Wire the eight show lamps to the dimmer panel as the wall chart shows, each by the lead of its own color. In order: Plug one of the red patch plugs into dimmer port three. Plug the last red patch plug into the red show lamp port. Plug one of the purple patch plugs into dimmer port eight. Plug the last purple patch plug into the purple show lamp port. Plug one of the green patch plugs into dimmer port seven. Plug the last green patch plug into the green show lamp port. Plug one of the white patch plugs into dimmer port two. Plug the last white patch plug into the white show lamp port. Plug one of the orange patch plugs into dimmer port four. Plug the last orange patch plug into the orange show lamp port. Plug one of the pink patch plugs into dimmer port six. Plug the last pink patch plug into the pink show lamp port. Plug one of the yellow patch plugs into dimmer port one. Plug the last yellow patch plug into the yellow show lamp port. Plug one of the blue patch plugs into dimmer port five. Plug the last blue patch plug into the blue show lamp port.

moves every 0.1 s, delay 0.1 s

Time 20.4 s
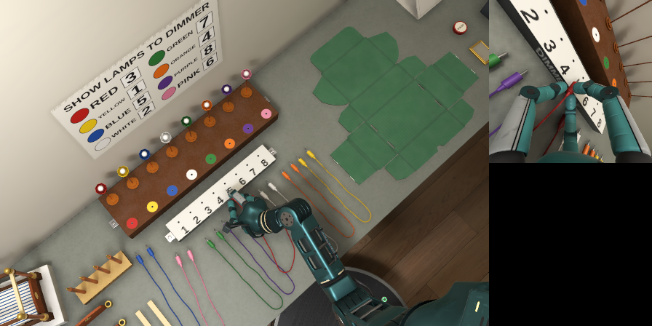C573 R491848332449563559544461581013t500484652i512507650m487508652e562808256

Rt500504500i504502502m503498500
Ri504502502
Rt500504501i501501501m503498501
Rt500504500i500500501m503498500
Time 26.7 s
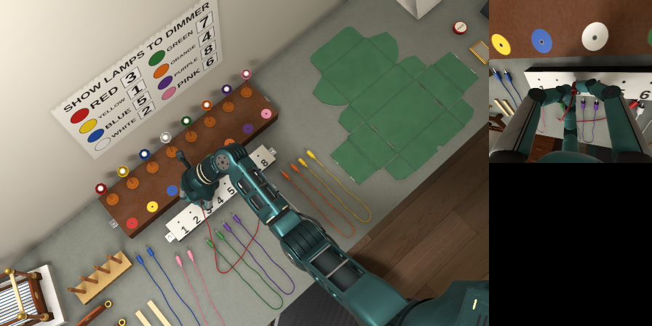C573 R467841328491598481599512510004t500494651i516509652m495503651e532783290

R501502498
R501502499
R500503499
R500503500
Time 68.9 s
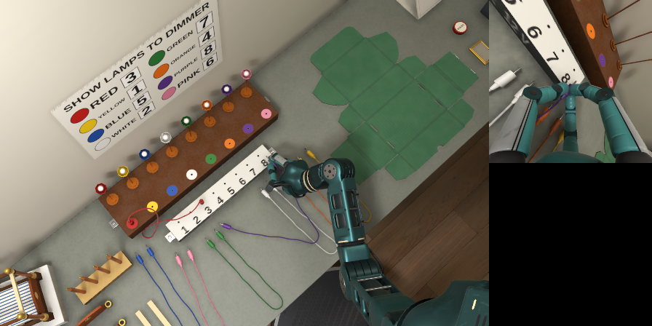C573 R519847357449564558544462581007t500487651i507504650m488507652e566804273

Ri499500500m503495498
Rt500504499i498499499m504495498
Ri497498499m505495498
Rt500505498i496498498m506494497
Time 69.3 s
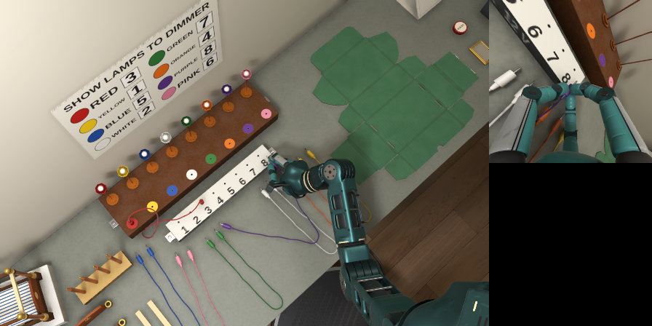C573 R519847357449563558544461581007t500487651i508504650m488507652e566804273

Rt500503499i498499499m503497498
R500505499t500501500i500500499m500499500
R501506498t500499500i501501500m499501500
R502507498t500498500i502501500m498501500
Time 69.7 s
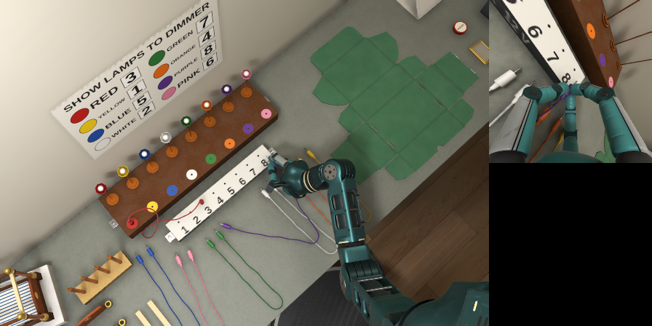C573 R519847357449563558544461581007t500487652i508504650m488507652e566805273

R502508498
R501508498
R501507498
hold
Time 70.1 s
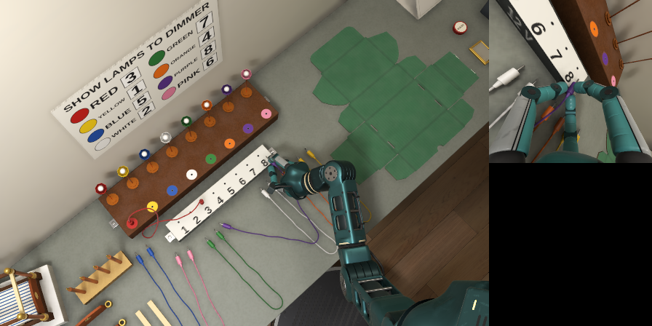C573 R519848357449563558544461581014t500485652i513508651m486508652e566805272

R500506499t500503501i501501501m503498501
Rt500504501
R500505500t500504500i501501500m504498500
Rt500505500i499500500m505497500
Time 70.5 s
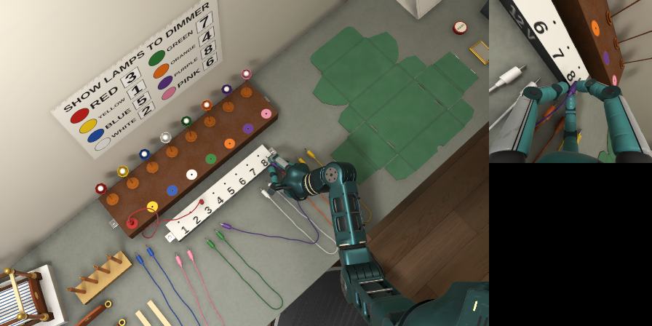C573 R520849356449563558544461581014t500488653i517510652m488507653e566805272

Rt500505500i499499500m505497500
Rt500500499i499500500m505497500
Rt500502499i496498499m503498498
Rt500506497i491495496m507496495
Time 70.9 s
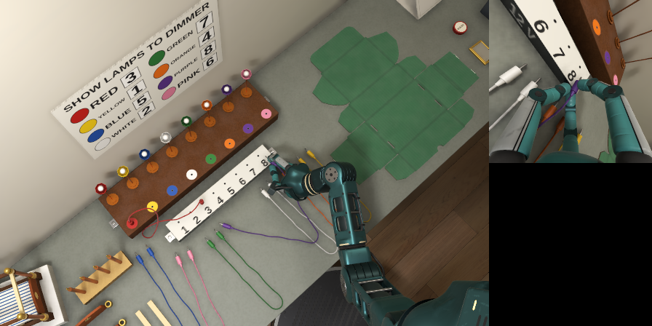C573 R520849356449563558544461581011t500491653i519511653m491505654e566805272

Rt500510495i486492493m511494492
Rt500510495i485491493m512493492
Ri485491493
Rt500507496m510494494
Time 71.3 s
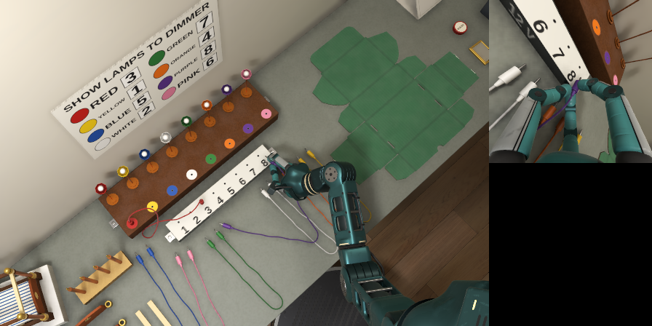C573 R519849356449563558544461581007t500493651i519511653m494504651e566805272

hold
Ri485492493m510495494
hold
R500501499t500513492i477487487m517491488
R500497499t500523485i465481475m528485476
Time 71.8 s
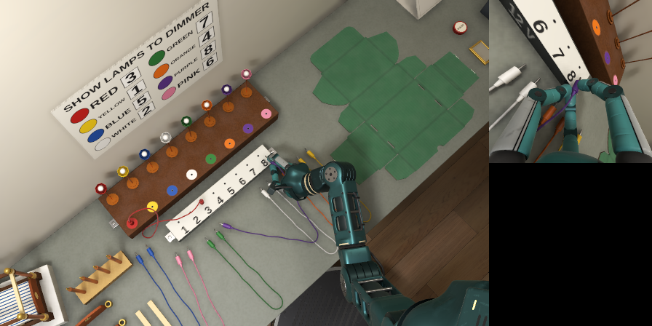C573 R519849357449563558544461581007t500494651i519511653m494504651e566805272

R500493499t500528479i460477466m534481466
R500490499t500526481i462478468m533482469
R500486500t500521486i468483477m528485478
R500483500t500519488i471484479m526485479
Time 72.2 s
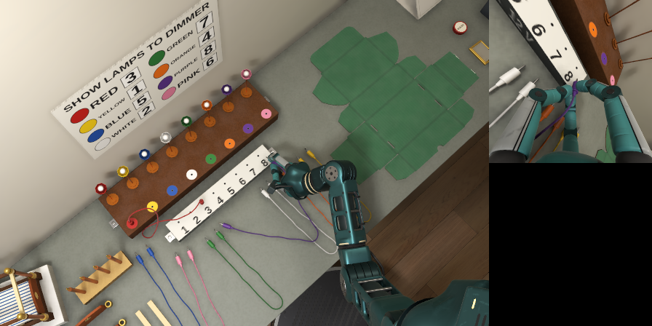C573 R520846356449564558544462581004t500495650i516510652m494503651e566805272

R499480501498503500500t500519487i471484480
R496477502493510500500i471484479
R494477502489516500500i471484479
R493482503486521500500i471484479
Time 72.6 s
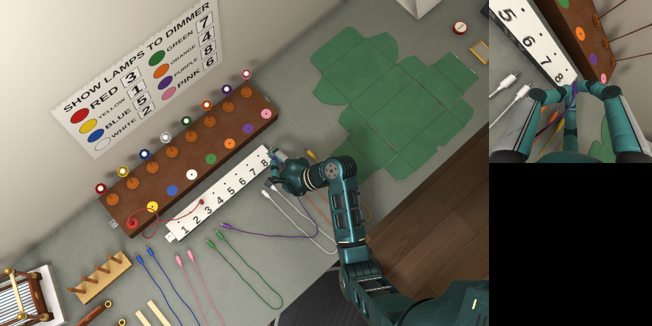C573 R519838357455568558552467579005t500495651i517510652m494504651e566805273

R493489503483524500500i471484479
R493493503482526500500i471484479
R494494503481527501500t500522484i468482475m529483474
R494495503481528502500t500520487i471484479m526485478
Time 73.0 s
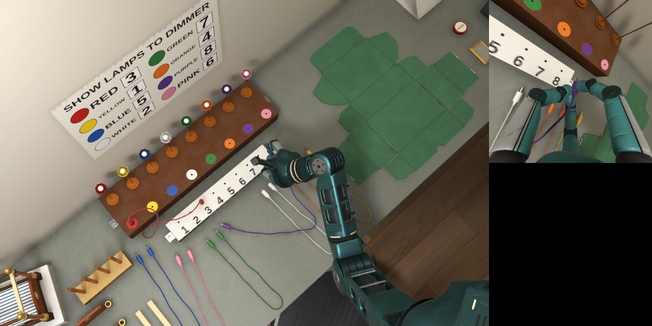C573 R517834358474581553576484563004t500495650i517510652m494504651e562803277

R493496504480528503500t500522485i468482476m529483475
R493497505480528504500t500525482i465480471m532482470
R494498505480528504500t500528479i462479467m535480465
R494499505480527504500i462479467
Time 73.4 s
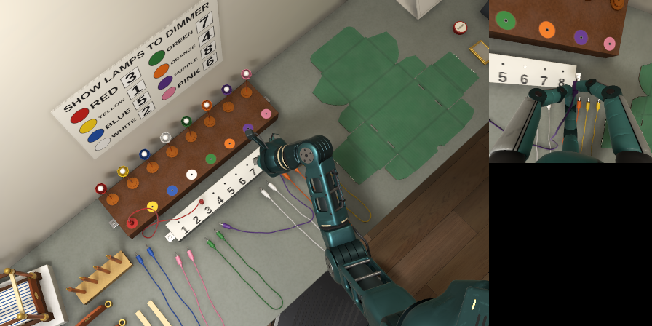C573 R514832359488593535595501530004t500495650i516509652m494503651e558799283

R494500505480527505500t500527479i462479467m534480466
R494501505480527506500i463479468
R494503505480527507500
R493504506480527508500
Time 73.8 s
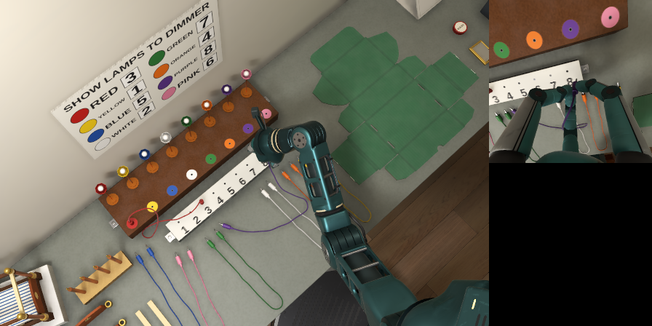C573 R512833361490599510599511490004t500495650i516509652m494503651e555794291

R493507507481525508500
R493510508484521506500
R493511507489515504500
R495510505495508502500
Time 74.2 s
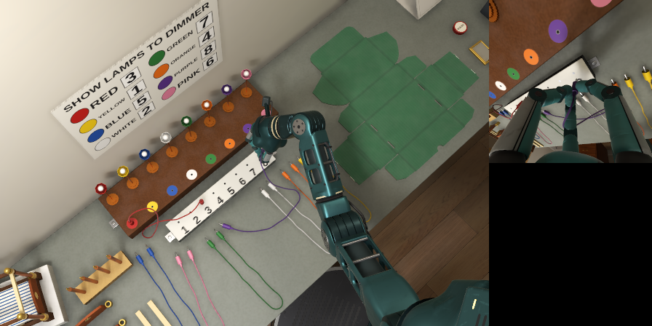C573 R508836363481598489588512455004t500495650i516509652m494503651e554788297

R497507503t500526481i464479470m533481468
Rt500521486i470482477m528484476
Rt500519488i472484480m526485479
hold
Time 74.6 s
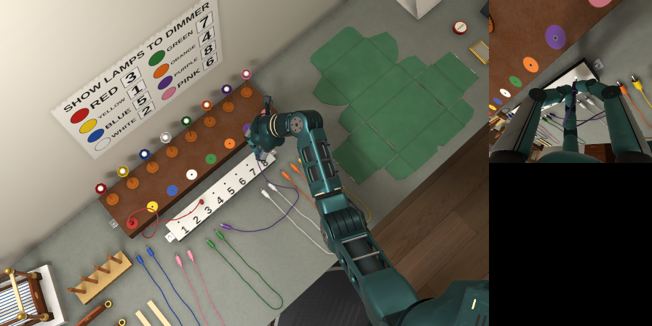C573 R507838364479597488586512451004t500495650i516509652m494504651e554786299

hold
hold
hold
hold
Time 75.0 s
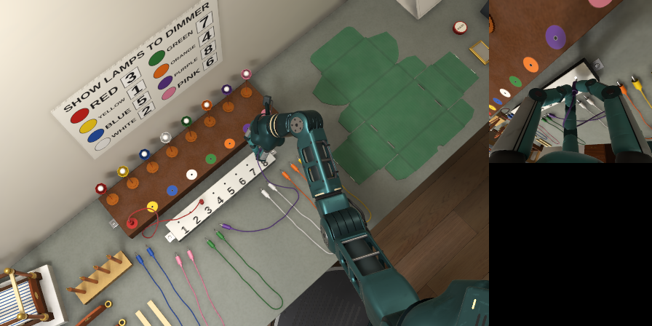C573 R507838364479597488586512451004t500495650i516510652m494504651e554787299

hold
R497504500498500498500
R495507500497500497500
R495506500497500497500
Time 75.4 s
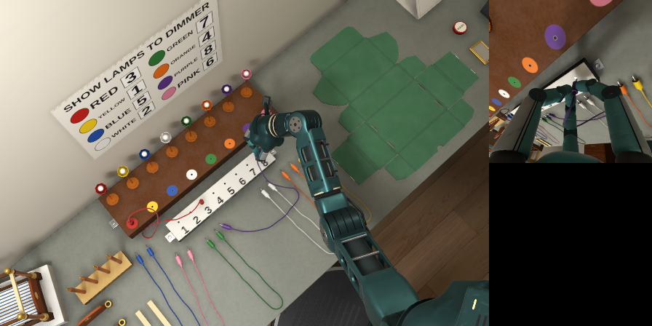C573 R507840364481597486587510451004t500495650i516510652m494504651e553786299

R498504499
R500503498
R501503497
R500502498
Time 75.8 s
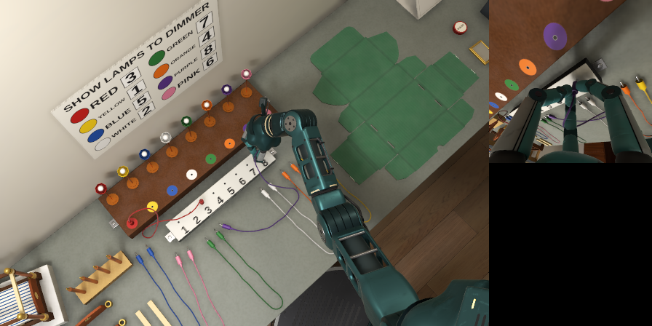C573 R506841363483597484587507451004t500495650i516510652m494504651e552784301

R500502499
R500503500
R500504500
R500504500t500521486i470483478m527484477
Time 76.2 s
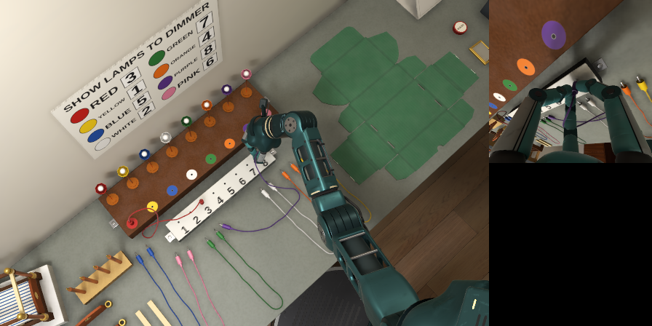C573 R506842363483597485587508451004t500495650i516510652m494504651e552785300

R500504500t500524483i467481474m530482472
Rt500526480i464479470m533481468
Rt500527479i463478468m534480466
hold
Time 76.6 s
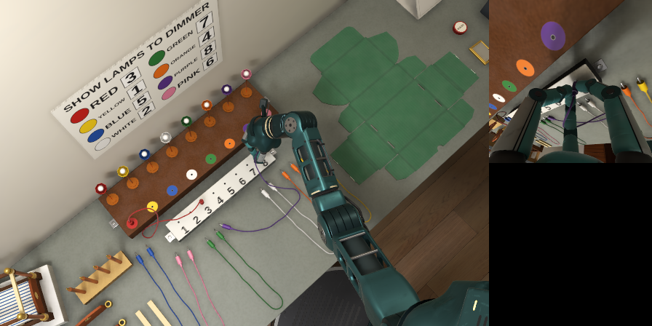C573 R506843363483597485587508451004t500495650i516509652m494503651e552784301

hold
R499505499
R499508500
R500510500
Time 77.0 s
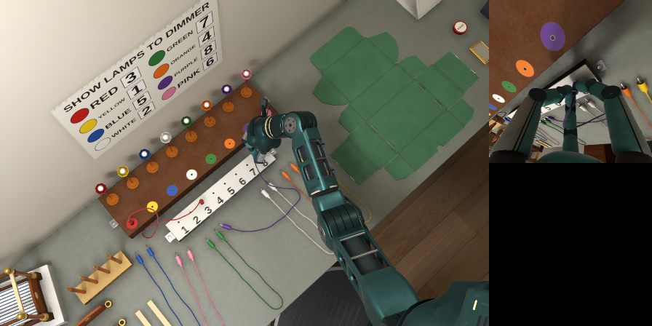C573 R506843363483597485587508451004t500495650i516509652m494503651e552784301

R500511499
R500513499
R500514499
R499513498
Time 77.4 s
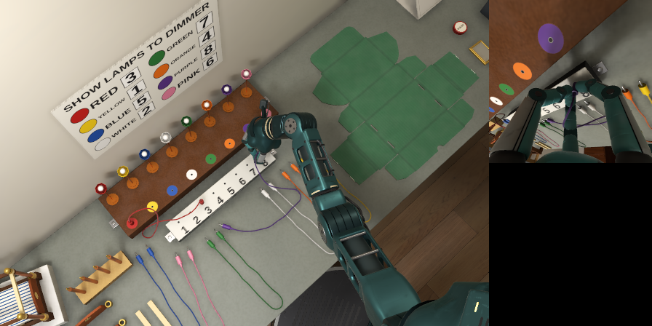C573 R506845363483597485587508451003t500495650i516509652m494503650e552784301

R500509499
R500506499
R500502499
R500500499
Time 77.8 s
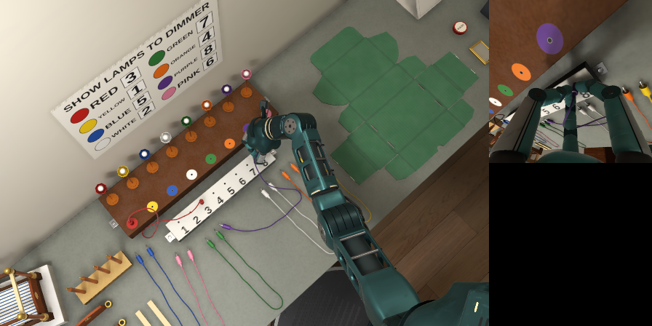C573 R506845363483597485587508451003t500495650i516509651m494503651e551784301

R500498499
R500497499
Rt500525482i465480472m532481470
Rt500526481i465480471m533481468
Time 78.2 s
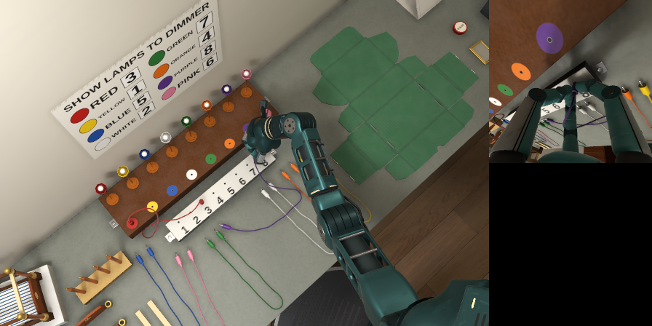C573 R506845363483597485587507451004t500495650i516509652m494503651e552784301

Rt500527480i463479469m534480466
Rm534480467
Rt500518487i470483479m526485478
Rt500501497i486492493m507496494
Rt500488502i498499500m492505501
Rt500488502i499500500m490506501
Rm490506502
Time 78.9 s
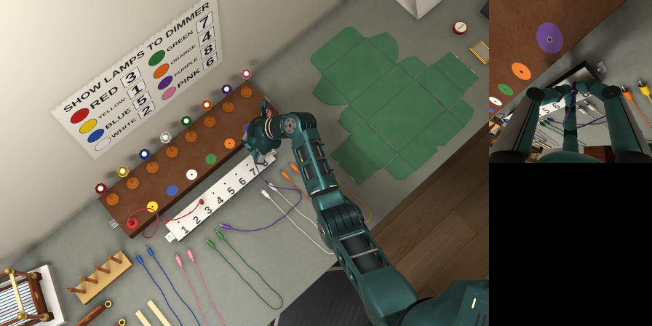C573 R506845363483597485587507451008t500492650i517510653m492504651e552784301

hold
Rm498501501
Ri497498499
R500498499
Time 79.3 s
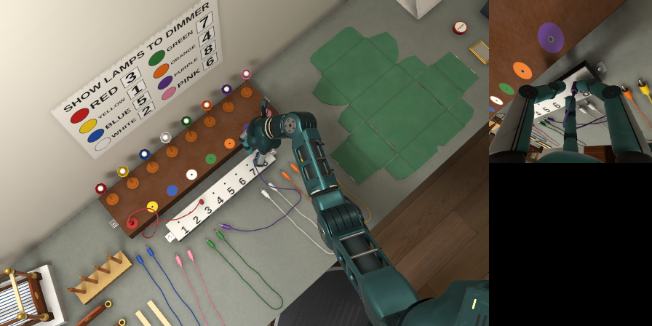C573 R506844363483597485587508451022t500482652i518510653m483510653e552784301

R500494500
R501487500i496498499
R501479500
R499468492502498500500i496498499
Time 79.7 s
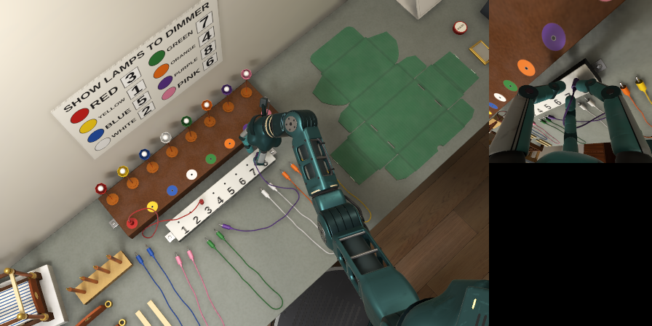C573 R506841363483597485587508451020t500482652i516509653m484509653e552784301

R497461482505495499500i500500499
R495468473510486497500i501501500
R493480469515478495500
R493491470517472495500
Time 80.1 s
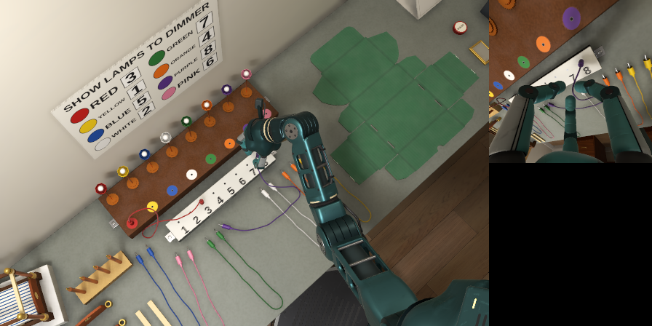C573 R505827356486599493592510463019t500482652i515508652m484509653e552789295

R493496472517471495500
R494499475516471496500
R495501475517471496500
R496503476517470497500
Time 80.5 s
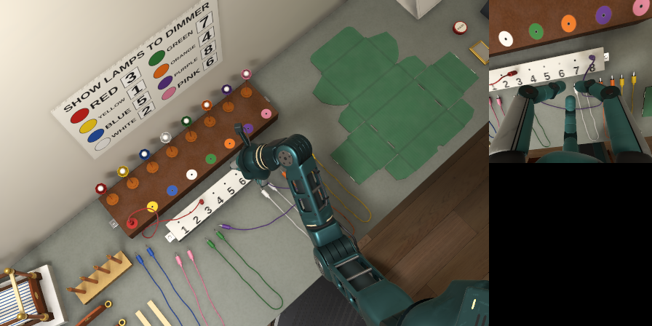C573 R503826346491599514600508505020t500482652i515509652m484509653e551796285

R496504476517471499500
R496504477516471500500
R497505477516471500500
R498506478516471501500
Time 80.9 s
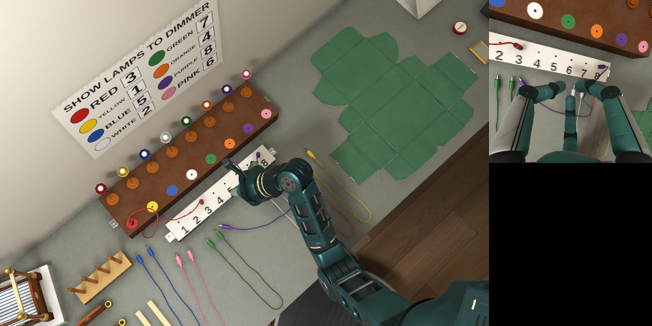C573 R501827336483593533588500547020t500482652i515509652m484509653e554802274

R498508478516471502500
R498508478516470503500
R499509478516470504500
R499510478516471505500
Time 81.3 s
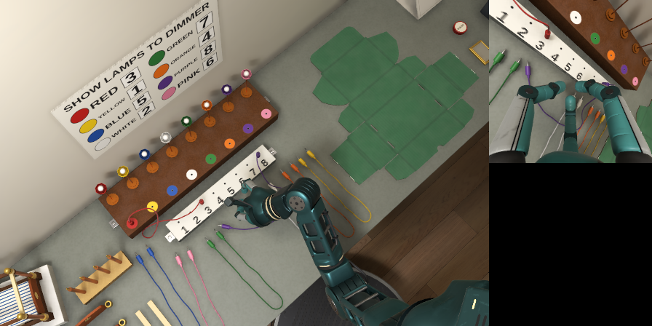C573 R499830327464583543562487578020t500482652i515509652m484509653e559807264

R499511479515472505500
R499512480514472506500
R499513481514473506500
R499515481513474507500
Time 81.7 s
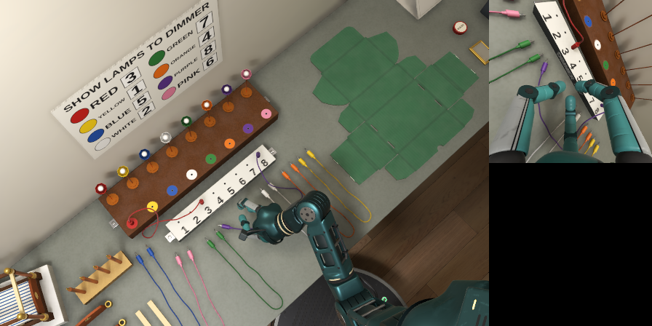C573 R499834318440570540529473592020t500482652i515509652m484509653e564809256

R499516482511476507500
R499518485509480506500
R499518488506485504500
R499516493503492502500
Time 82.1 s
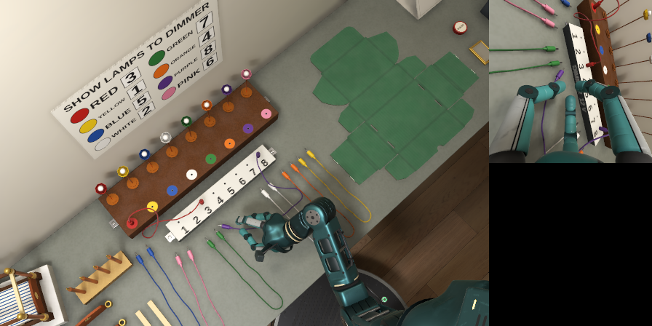C573 R498841311424558528503460592020t500482652i515509652m484509653e567810251

R499512497
hold
hold
hold
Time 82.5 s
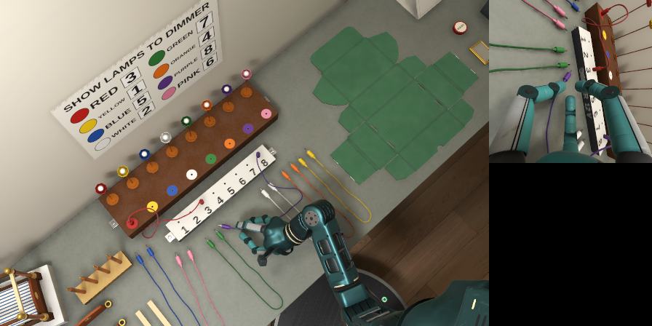C573 R497845310422557525499459591020t500482652i515509652m484509653e567810250

R500500500
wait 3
R490503502499502498500
R480506505498504496500
R475508506498505494500
R476509507498504494500
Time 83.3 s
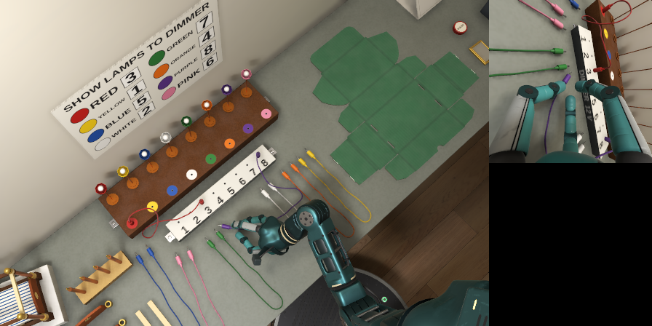C573 R494846311424560526501460592020t500482652i515509652m484509653e566810252

R482510505499503497500
R490511503
R497510501500500500500
R499507501
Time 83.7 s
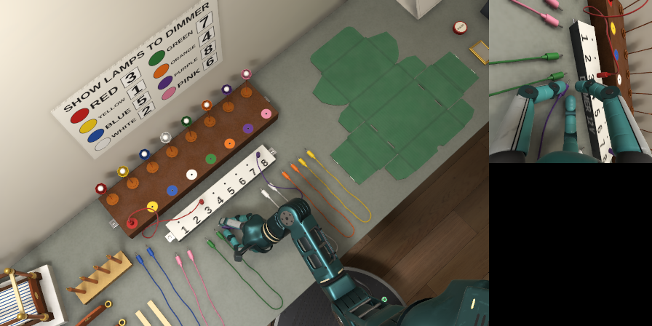C573 R486850313429564529503461592020t500482652i515509652m484509653e562809256

R500505500
R500504500
hold
R500501500
